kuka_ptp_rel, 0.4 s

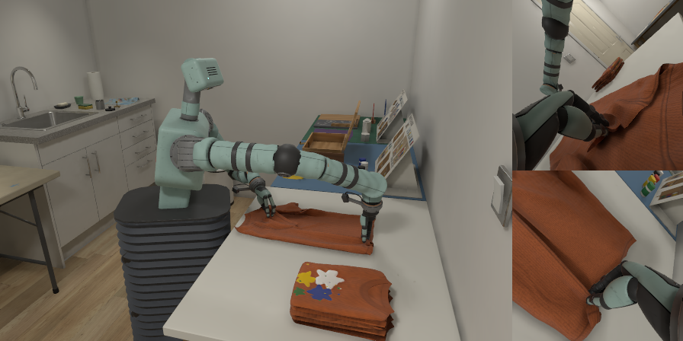R joints 96 52 -110 50 -69 70 105, 626 -332 26, -20 -37 -91, 43 80 -42, 0, tips 13 35 105, 19 41 105, 5 41 106. L joints 39 22 -61 124 29 -59 40, 338 -124 30, 21 -43 -88, -37 80 -48, 0, tips 11 -33 105, 19 -40 105, 2 -40 105. Torso joints 191. Base. Camera 197 -1400 690, 7 93 -35, 100 -9 -3

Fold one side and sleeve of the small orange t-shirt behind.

R: PTP_REL {A1 -0.04, A2 -2.21, A3 -1.17, A4 -2.57, A5 -0.99, A6 1.59, A7 -0.19}
L: PTP_REL {A1 -3.56, A2 -1.78, A3 -0.42, A4 -0.24, A5 -5.65, A6 0.26, A7 0.63}
